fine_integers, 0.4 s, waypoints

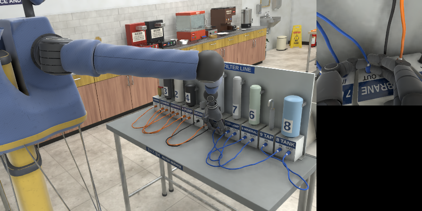R 861 -300 38, 28 13 -95, 6 99 15, 1, tips 0 -15 158, 15 4 160, -15 13 160. Camera -224 -1323 788, 52 77 -36, 81 -59 -8
86120,-30009,3839,1134,28573,2064,111,0,-1525,15850,1517,407,15981,-1517,1266,16040

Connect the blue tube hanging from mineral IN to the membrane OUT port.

86376,-29837,4027,1116,28534,2066,0,0,-1233,15548,1517,600,15779,-1517,1160,15736
